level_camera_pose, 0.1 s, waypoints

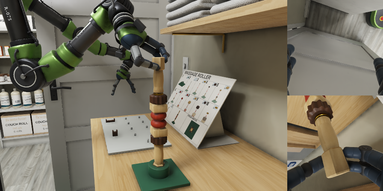R 49 47 557, 69 71 -15, 44 -24 87, 24, tips 0 -21 128, 12 19 130, -12 20 130. L -135 271 1324, 0 100 0, -89 0 -46, 126, tips 0 75 145, 12 -74 147, -12 -74 147. Base. Camera 378, 0 22 98, 100 1 0
R512512389569571485544476587024t500500500i500500500m500500500 L466568581500600500411500454126t500500500i500500500m500500500 B500500500

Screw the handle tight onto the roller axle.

R512512389570571490537476590026t500498500i500501500m500501500
